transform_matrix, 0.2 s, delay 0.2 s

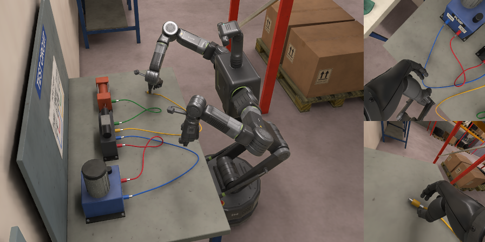R 439 -291 890, 17 -13 -98, -50 -86 3, 31, tips 15 24 124, 24 70 126, 6 70 125, -10 40 66, -21 39 60. L 387 357 1112, 4 -69 -72, -19 -72 67, 32, tips 15 -23 124, 24 -70 126, 6 -70 125, -10 -41 66, -21 -39 59. Base. Camera 654 1506 2264, -17 -72 -67, -98 21 1
right matrix: 0.847 -0.504 0.167 0.439 -0.487 -0.863 -0.131 -0.291 0.210 0.030 -0.977 0.890; gripper: 0.031; thumb: 0.015 0.024 0.124; index: 0.024 0.070 0.126; middle: 0.006 0.070 0.125; ring: -0.010 0.040 0.066; little: -0.021 0.039 0.060
left matrix: 0.982 -0.186 0.039 0.387 -0.108 -0.718 -0.688 0.357 0.155 0.671 -0.725 1.112; gripper: 0.032; thumb: 0.015 -0.023 0.124; index: 0.024 -0.070 0.126; middle: 0.006 -0.070 0.125; ring: -0.010 -0.041 0.066; little: -0.021 -0.039 0.059
base: 0.000 0.000 0.000

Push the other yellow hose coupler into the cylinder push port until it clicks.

right matrix: 0.818 -0.552 0.159 0.442 -0.535 -0.833 -0.141 -0.295 0.210 0.030 -0.977 0.864; index: 0.024 0.071 0.125; little: -0.021 0.039 0.059
left matrix: 0.982 -0.186 0.039 0.387 -0.108 -0.717 -0.688 0.357 0.155 0.672 -0.724 1.112; middle: 0.007 -0.070 0.125; ring: -0.010 -0.041 0.065; little: -0.021 -0.039 0.060
